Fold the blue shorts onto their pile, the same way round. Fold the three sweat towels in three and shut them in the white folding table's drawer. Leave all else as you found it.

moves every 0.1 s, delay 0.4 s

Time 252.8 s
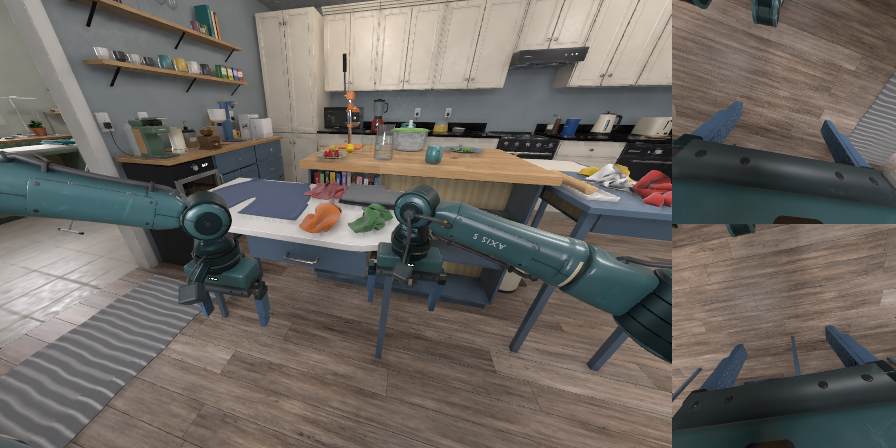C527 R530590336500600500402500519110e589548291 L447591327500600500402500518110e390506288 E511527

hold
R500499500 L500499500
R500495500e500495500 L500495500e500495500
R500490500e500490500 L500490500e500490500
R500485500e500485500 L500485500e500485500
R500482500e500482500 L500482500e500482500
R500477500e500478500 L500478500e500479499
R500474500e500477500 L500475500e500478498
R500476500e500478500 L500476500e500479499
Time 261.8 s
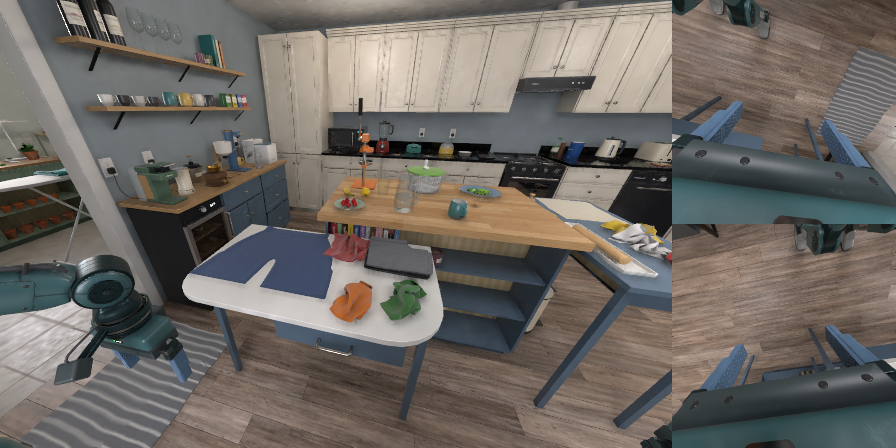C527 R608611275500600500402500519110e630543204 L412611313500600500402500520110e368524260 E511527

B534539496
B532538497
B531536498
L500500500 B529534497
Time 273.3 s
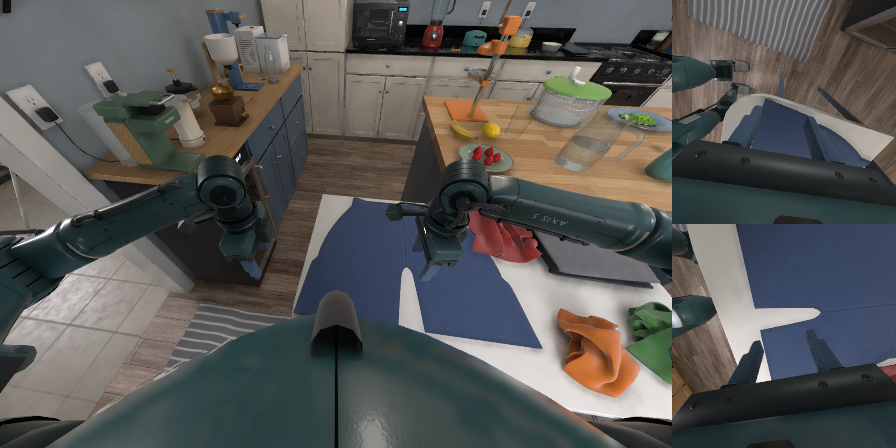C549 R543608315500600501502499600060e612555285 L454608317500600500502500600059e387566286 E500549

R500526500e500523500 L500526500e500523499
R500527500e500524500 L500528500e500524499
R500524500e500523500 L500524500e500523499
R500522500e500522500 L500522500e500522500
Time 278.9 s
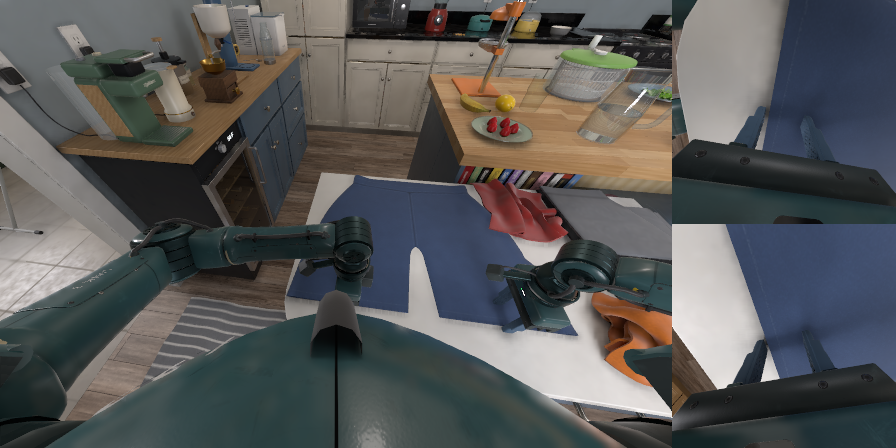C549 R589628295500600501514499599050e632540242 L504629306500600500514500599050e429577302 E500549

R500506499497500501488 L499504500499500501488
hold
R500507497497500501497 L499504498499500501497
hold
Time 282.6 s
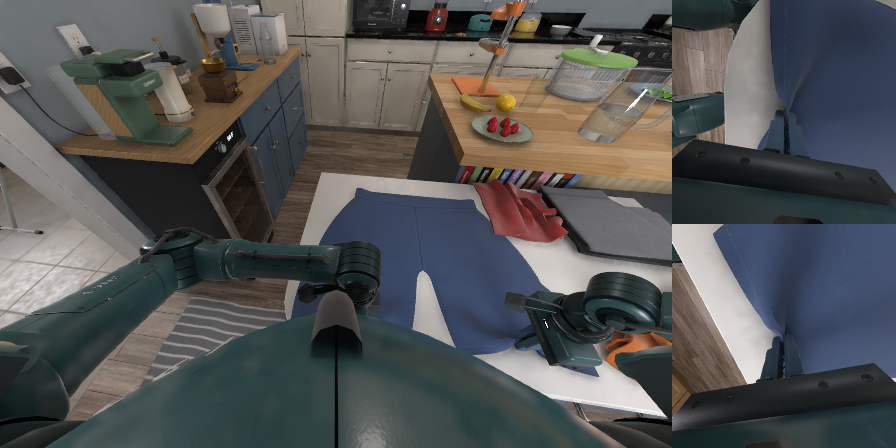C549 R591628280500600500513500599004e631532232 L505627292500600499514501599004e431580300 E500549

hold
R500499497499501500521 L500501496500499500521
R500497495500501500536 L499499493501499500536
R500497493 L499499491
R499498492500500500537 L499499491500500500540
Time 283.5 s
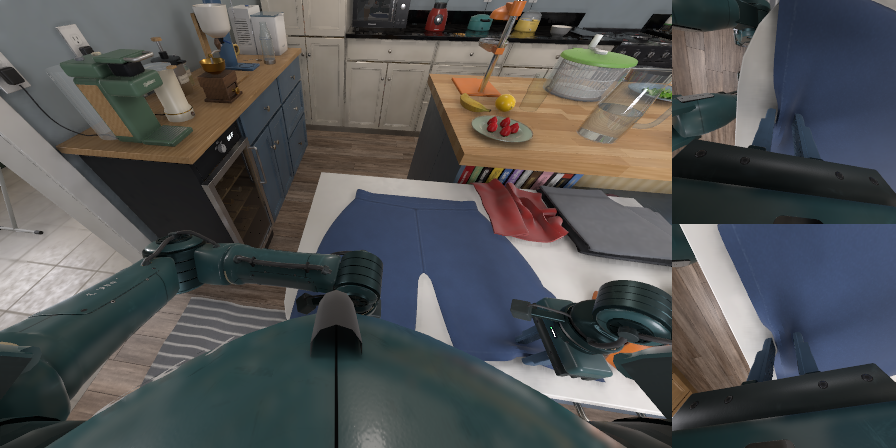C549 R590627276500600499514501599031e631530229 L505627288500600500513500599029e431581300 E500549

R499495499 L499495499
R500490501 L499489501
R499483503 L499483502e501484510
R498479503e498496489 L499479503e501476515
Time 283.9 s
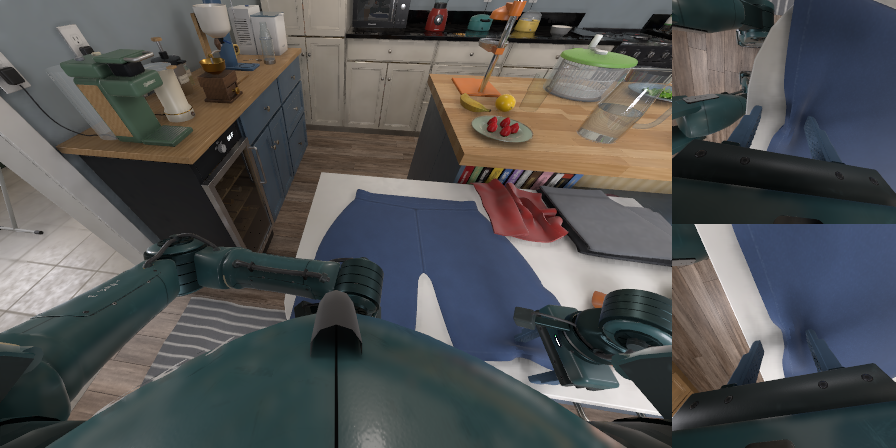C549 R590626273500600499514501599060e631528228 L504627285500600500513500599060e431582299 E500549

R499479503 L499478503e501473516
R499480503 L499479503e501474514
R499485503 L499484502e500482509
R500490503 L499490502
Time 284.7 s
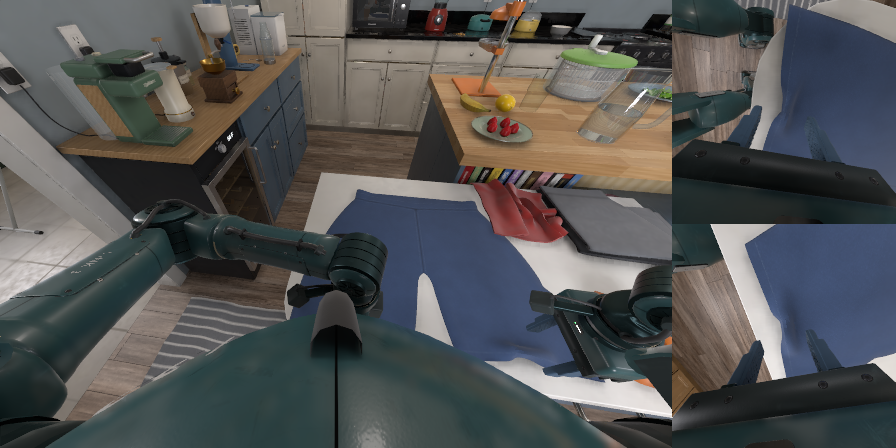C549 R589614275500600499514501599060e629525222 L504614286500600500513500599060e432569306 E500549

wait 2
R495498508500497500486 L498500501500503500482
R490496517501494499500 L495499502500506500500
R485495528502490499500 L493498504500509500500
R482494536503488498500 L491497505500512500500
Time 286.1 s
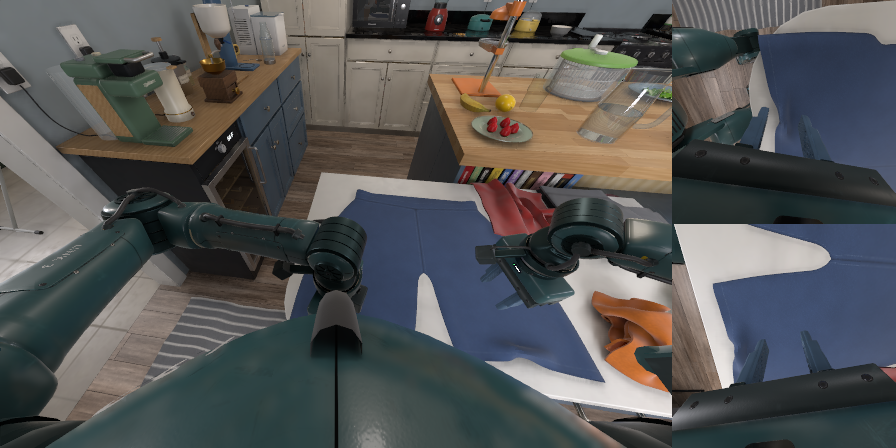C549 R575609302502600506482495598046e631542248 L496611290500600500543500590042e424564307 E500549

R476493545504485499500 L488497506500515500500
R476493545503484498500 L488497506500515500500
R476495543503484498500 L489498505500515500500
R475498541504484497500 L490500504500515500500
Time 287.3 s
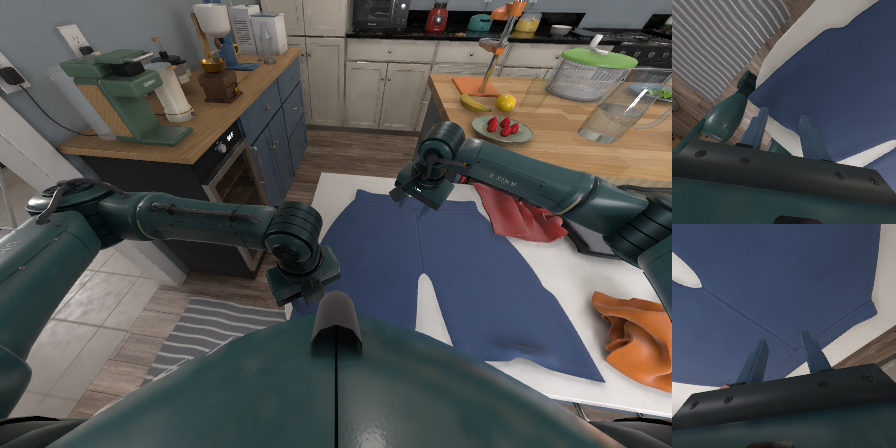C549 R543606357506597523421491560046e598555298 L483612296500600500591500542042e408558304 E500549

R473508536505483495500 L493510501500515500500
R473509536504484495500 L493511501500515500500
R473511536504484495500 L493510501500515500500
R474515534504485495500 L493510501500515500500
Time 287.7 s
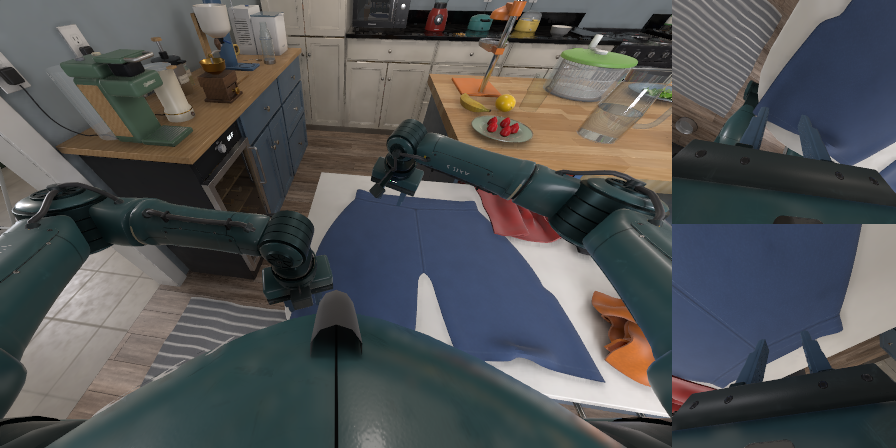C549 R531609372506595529408494540046e584555306 L480616296500600500598500521042e405558302 E500549

R481519526503490497500 L494509501500513500500
R489522516 L495508501500511500500
R495521509 L496506501500508500500
R497517506 L497503501500505500500
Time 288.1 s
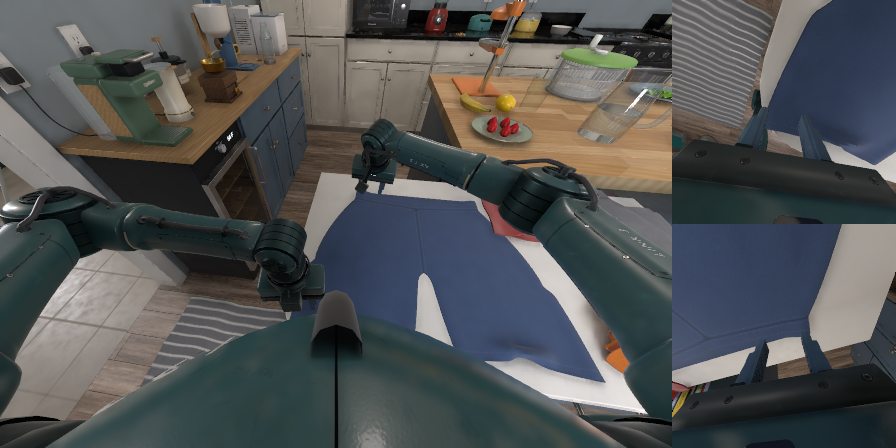C549 R520613387506593536402500517046e566555311 L477620296500600500600500499042e402558301 E500549

R498509504
L500501500500501500500
R500500500
L500500500
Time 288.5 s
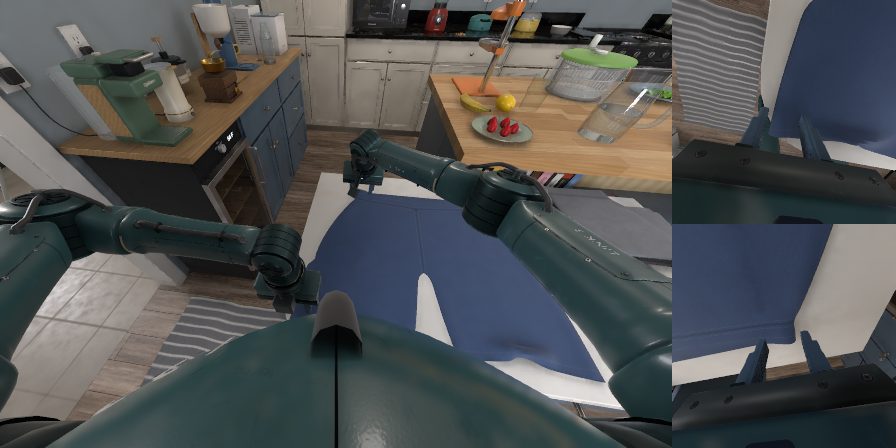C549 R517621392506593537401500514046e558557311 L475623297500600500599500487042e401558300 E500549

hold
hold
hold
hold
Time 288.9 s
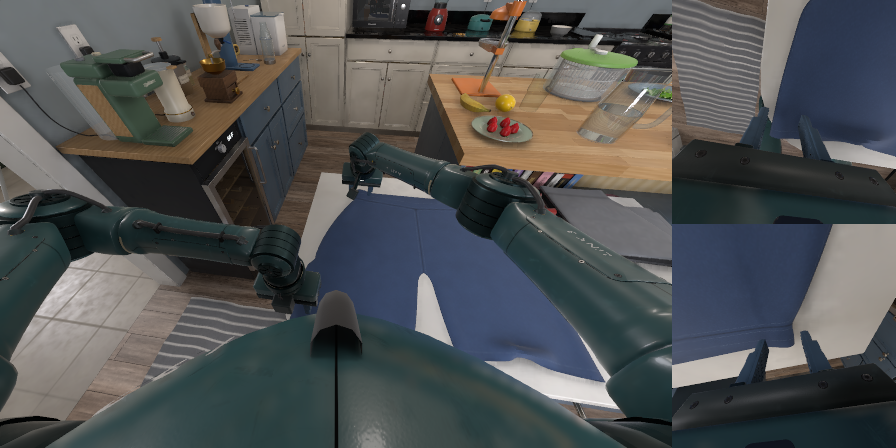C549 R516622392506593537401500514046e556558311 L475623297500600500599500486042e400558300 E500549

hold
R500502500 L499501500
R500503501 L499503500
R500505501 L499505499
R501506502 L500506499
R501508502 L500507499
R501508502500499500500 L500508499
R501507501 L499507499
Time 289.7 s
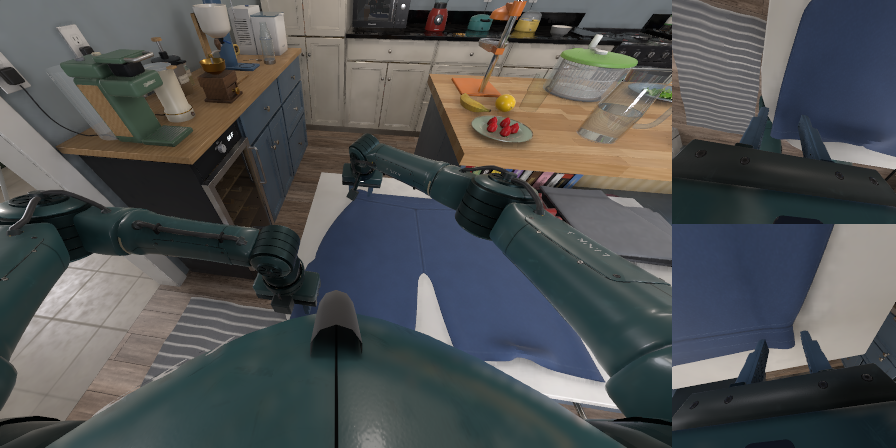C549 R516623393505593537401500514046e555559311 L475624297500600500599500486042e400559299 E500549

R500505501 L500506499
R500504501 L500504499
R500504501 L500503499
hold
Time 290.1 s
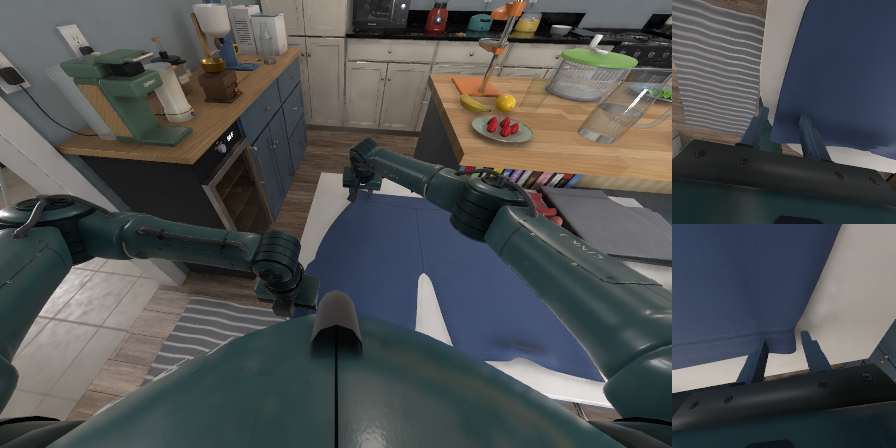C549 R517626393505593537401500513046e553560311 L474627296500600500599500486042e400560299 E500549

hold
hold
L500502500
R501504501500500500494 L500503500500500500494
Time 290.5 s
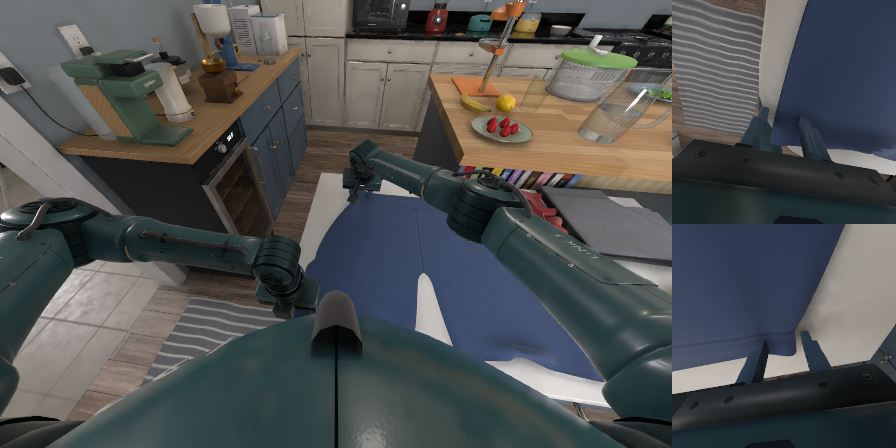C549 R517627394506593537401501513046e552560311 L474628296500600500599500486042e400561299 E500549

R502504501 L501503500
R502504500500500501492 L501503500500500501492
R502504500 L502503500
R502504500500500501490 L501503500500500501490
R503504500500500500490 L502503500500500500490
R503504499499500501495 L502503500499500501494
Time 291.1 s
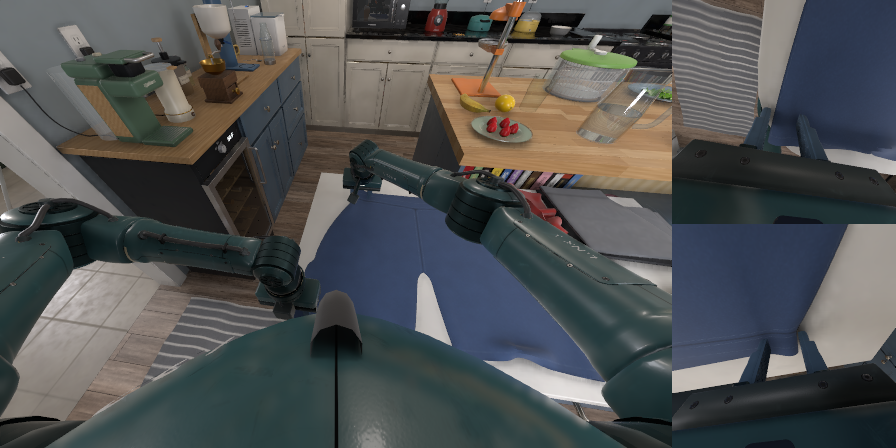C549 R517627394506593537401501513040e552560311 L475629296501600500599499486036e400561299 E500549

R503504499 L502503500
R503504500500500501493 L502503500500500501492
R503504499500500500500 L504503500500499500492
R503504499500500500493 L504503499
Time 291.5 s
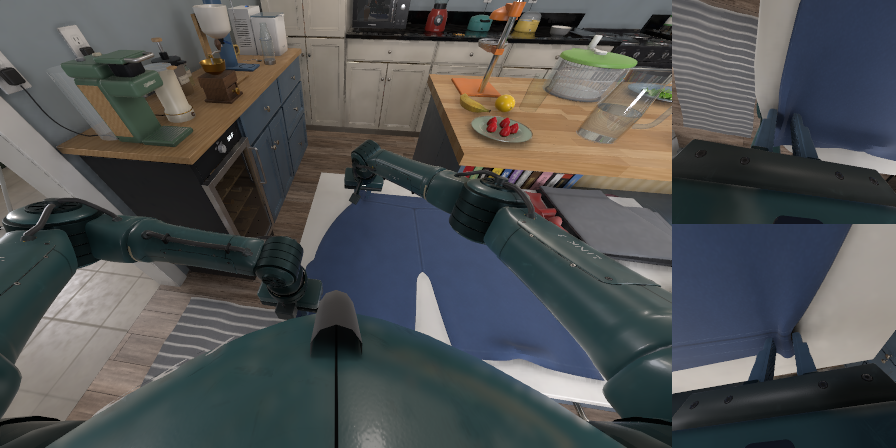C549 R518627394506592538401501513024e553560311 L476629296500600500599500486020e401561299 E500549

R505504499499500500493 L503503499500500500495
R505504500
hold
hold
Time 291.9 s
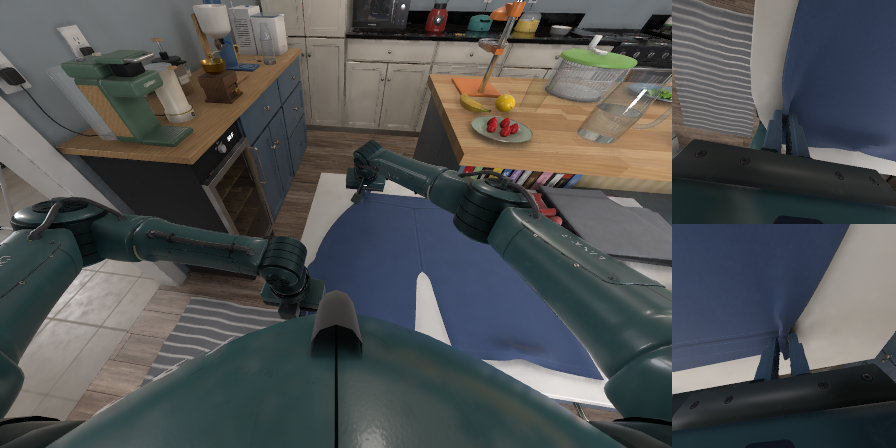C549 R519627394505593538401500513015e555560311 L477628296500600500599500486007e403562300 E500549

hold
hold
hold
hold
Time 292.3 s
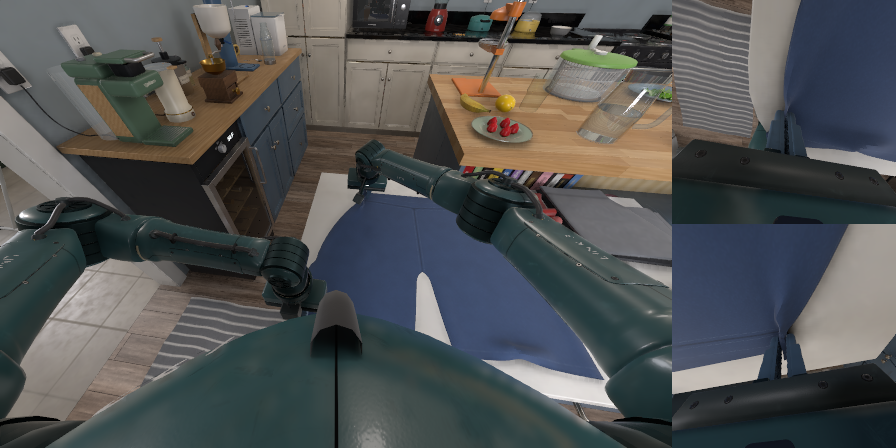C549 R520627394505593537401500513009e556560311 L478628296500600501599500486002e403562300 E500549

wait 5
R503502500500501500500 L502497499499500500500
R504499499501501501500 L504491499498500500500
R504495500501500503500 L505483500498500500500
R504491500501500504500 L506477500498500501500
R502489500502500505500 L507474499497500501500
R502489499502500505500 L508473499e508484509
R504489499502500505500 L509473499497500500500
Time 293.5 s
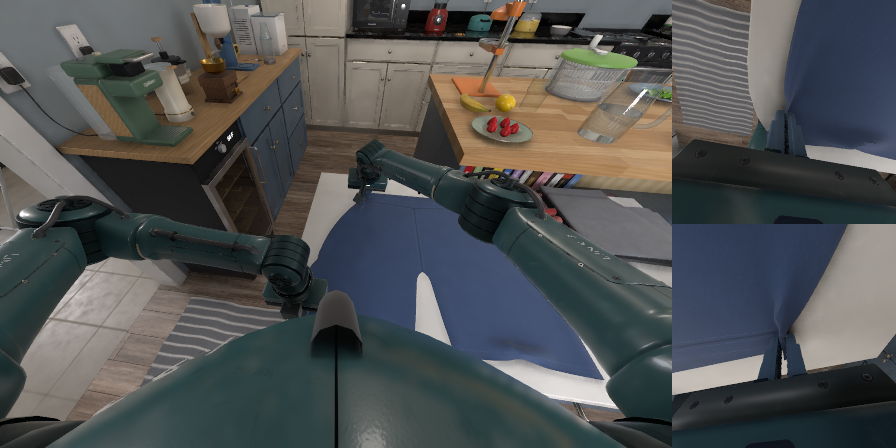C549 R521626393504593538401499514009e560560310 L479626295500600499599500486002e404560301 E500549

R504488500502500505500 L511473498497500500500
R505487500502500505500 L513473498497500501500
R506486499502500505500 L515472498497500501500
R507487499502501504500 L516473498497500501500
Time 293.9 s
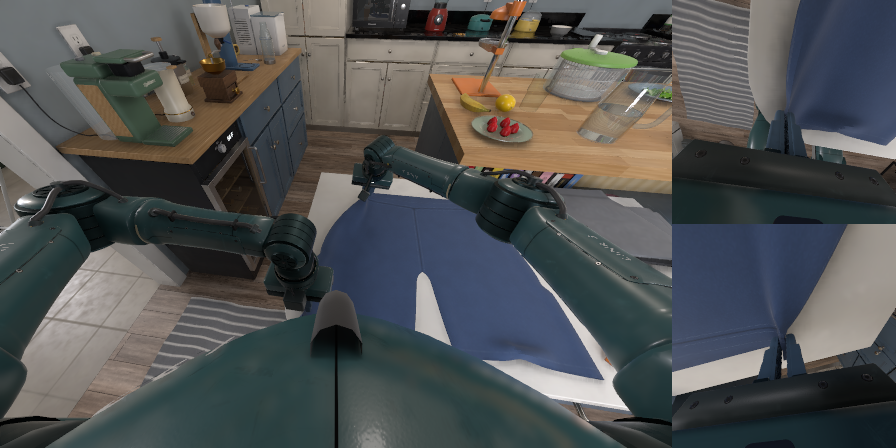C549 R522623393498592540401492513009e565560310 L481616295499600496599500486002e407556304 E500549

R507487499503501505500 L516473498497500500500
R506488499503500505500 L515474498497500500500
R507489499502500505500 L516475498
R506489499502500505500 L518476497498500501500
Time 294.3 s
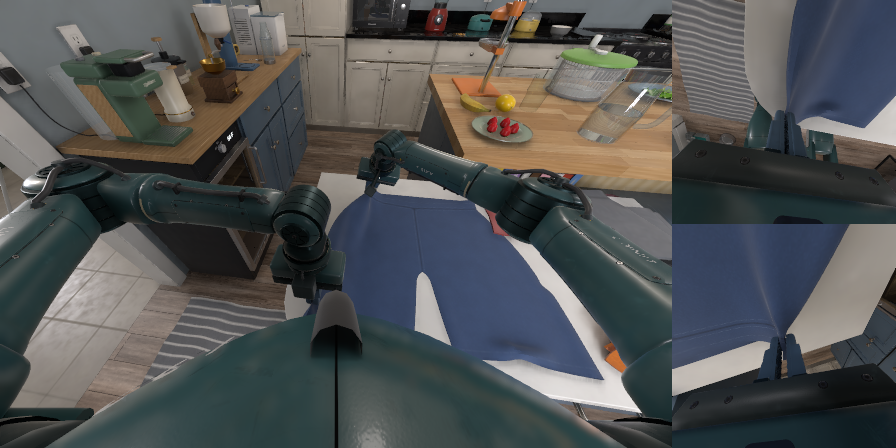C549 R524617392492590542402485513009e572559309 L487605295499600492599500486002e412551308 E500549

R507489499502500505500 L519477497497500501500
R508490499503500505500 L520479497497500500500
R509490499503501505500 L522480497497500500500
R509491499502501506500 L523481496496500500500
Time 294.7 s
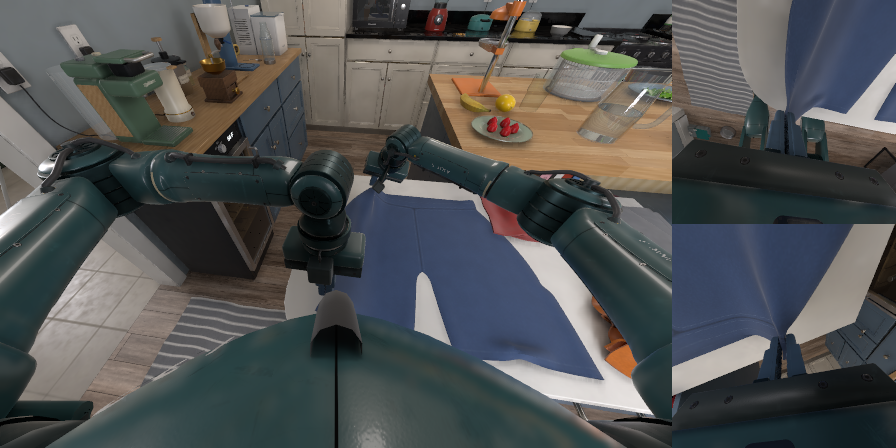C549 R527612392486588545403478513009e579558307 L493594294498599488599500486002e420546311 E500549

R509490499502501506500 L524482496496500501500
R510491499503501505500 L525483497497500500500
R510491499503501505500 L525483497497500500500
R509491499502500506500 L525483496497500500500
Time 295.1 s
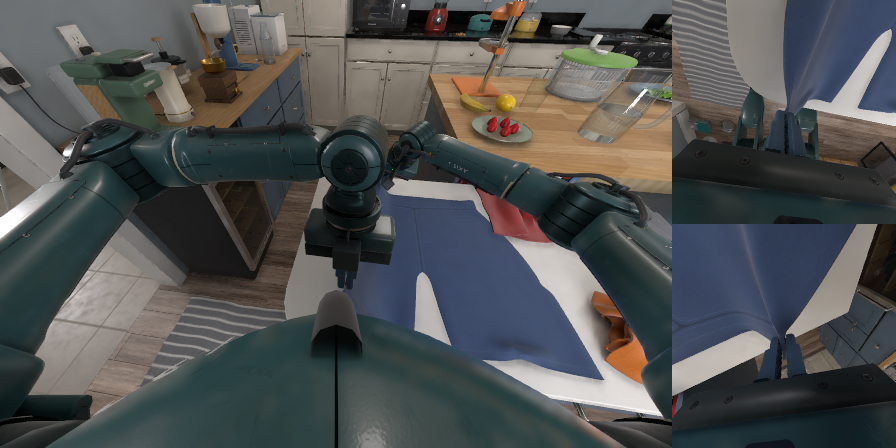C549 R530608391480585549405470513009e586557304 L502584293498599484599500486002e430541313 E500549

R509491499502500506500 L525483496497500501500e523475498
R509492499502500505500 L522485496497500501500e520473497
R507493499502501504500 L519487497498500500500
R505496499502500503500 L514491498498500499500
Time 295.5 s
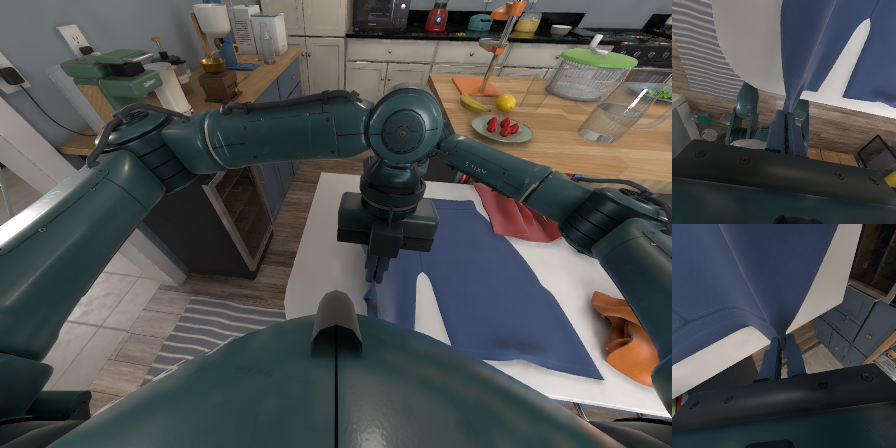C549 R534604391474581552408462513009e592558301 L512577291497598479599500486002e441538314 E500549

R503497500 L509494499
L504497499499500500500
hold
R500500500
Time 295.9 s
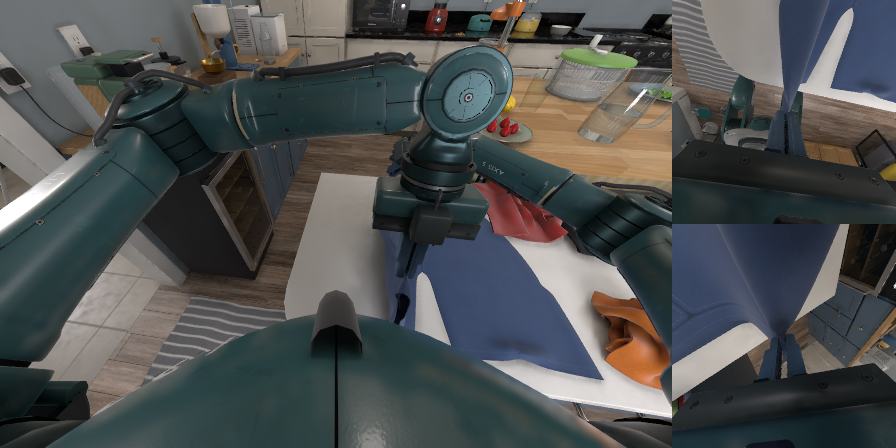C549 R537600390468578554412455512009e596558298 L521571290496597476599501486002e450530313 E500549

hold
hold
hold
hold
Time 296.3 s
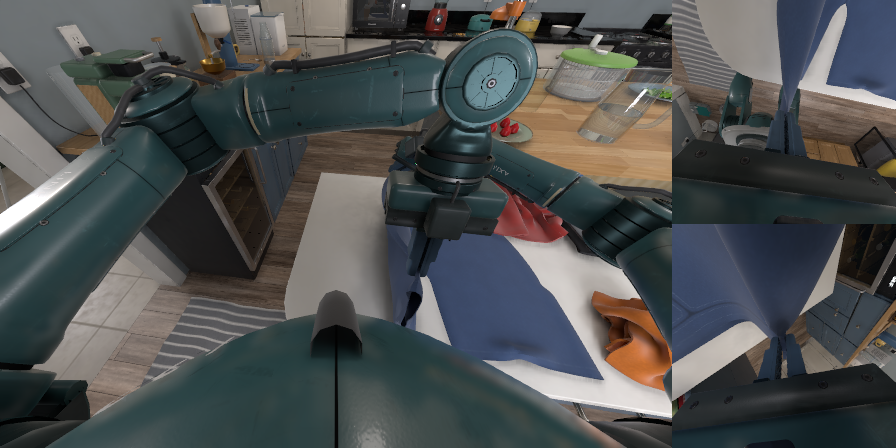C549 R538600390467577555412454512009e598558297 L524569289496597474599500486002e452529312 E500549

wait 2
B500499500
B499494500
B498487500
B497480500
B497475500
B496471500
B495468500
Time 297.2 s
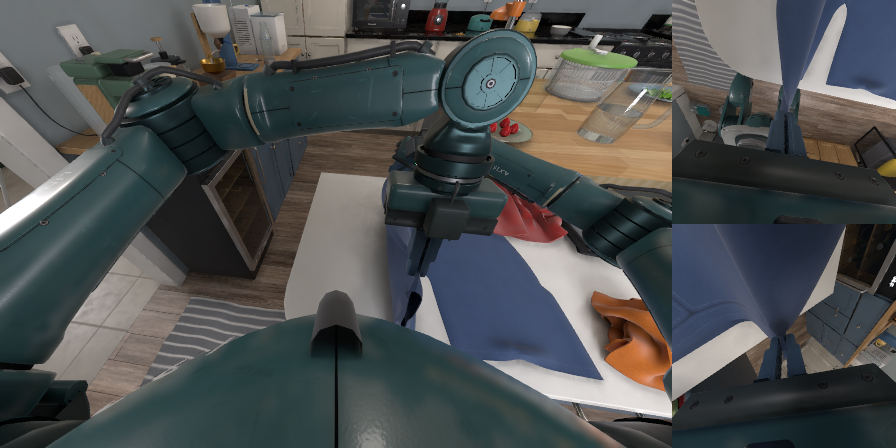C549 R538600390467577555412454512009e599558297 L524569290497597474599500486002e454529312 E500549

B495465500
B495464500
B495463500
B495465500
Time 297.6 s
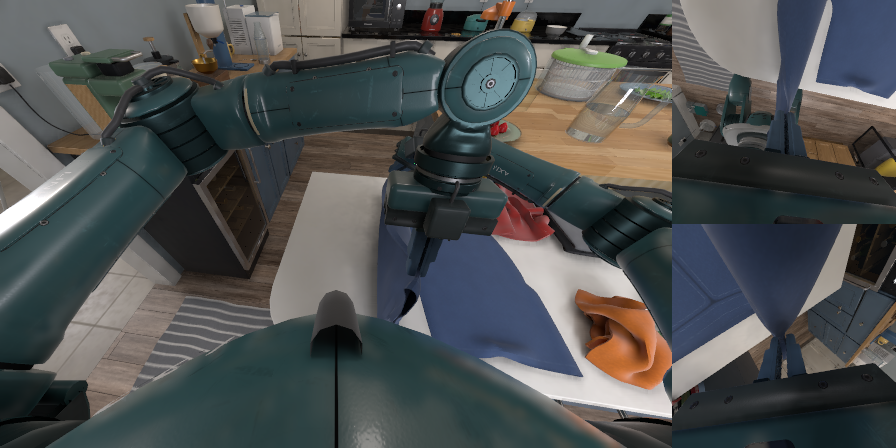C549 R538600390467577555412454512009e598558297 L524569289496597474599500486002e452529312 E500549

B495467500
B495472500
B496477500
B497483500
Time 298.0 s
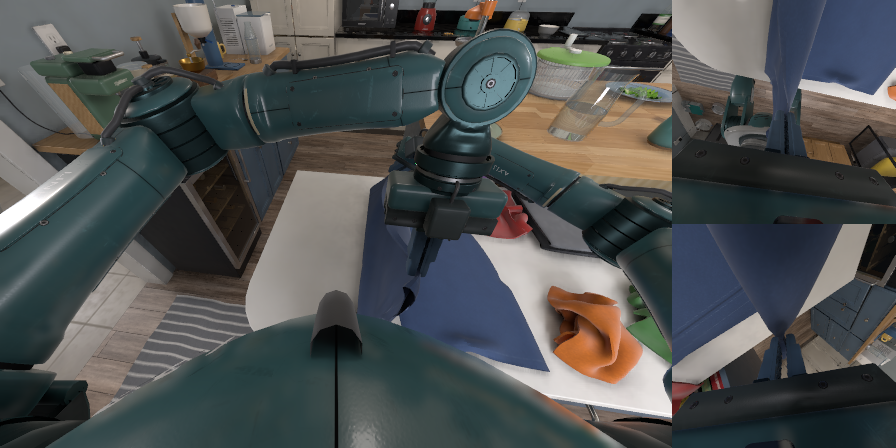C549 R538600390467577555412454512009e597558297 L524569289496597474599500486002e452529312 E500549

R499500500500501500500 B499488500
B499494500
hold
hold
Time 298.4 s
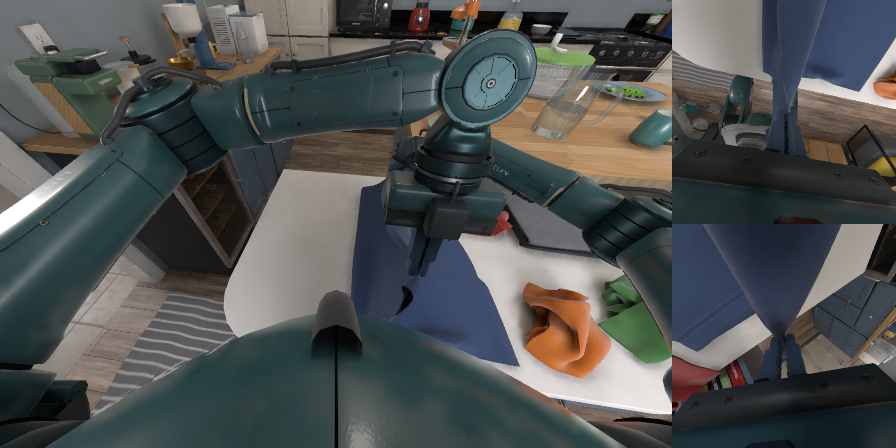C549 R538600390467577555412454512009e597558297 L524569290496597474599500486002e452529312 E500549

hold
hold
hold
hold
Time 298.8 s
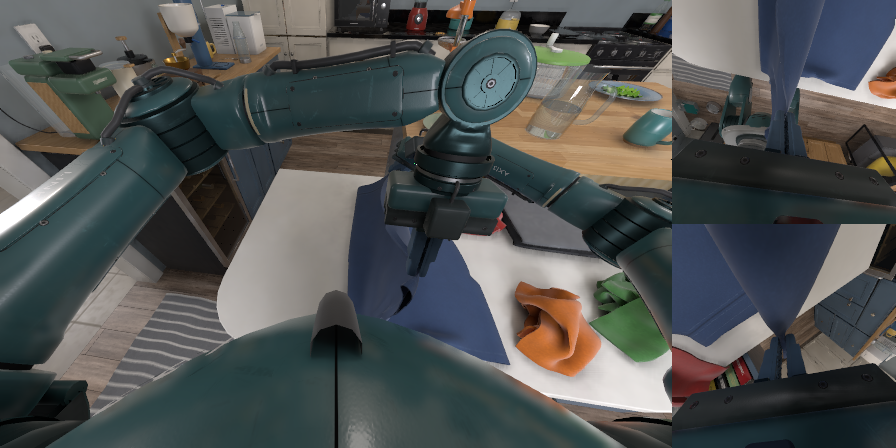C549 R538600390467577555412454512009e597558297 L524569289496597474599500486002e452529312 E500549

hold
hold
R499500500 L499500500
R496500500 L496500500 B500497500
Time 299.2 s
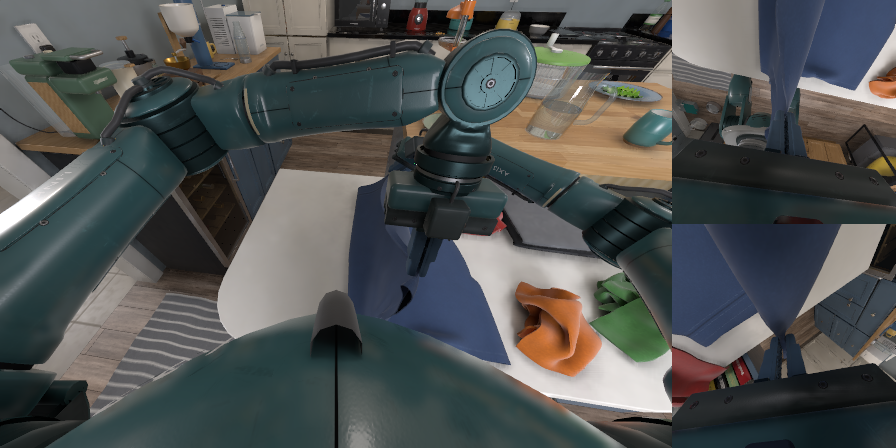C549 R538600390467577555412454512009e598558297 L524569290496597474599500486002e452529312 E500549

R493500501 L493500501 B499493500
R490500502 L491500502 B498490500
R490500502 L490500501 B498489500
R490500501 L489499501 B499489500
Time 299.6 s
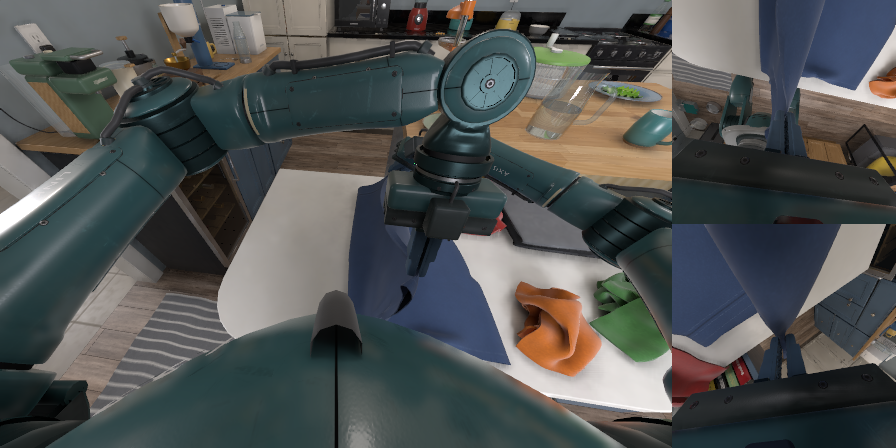C549 R538600390467577555412454512009e597558297 L523569290496597474599500486002e452529312 E500549

R491500501 L491499501 B499491500
R495500501 L495500501 B499494500
L497500500
R498500500 L498500500
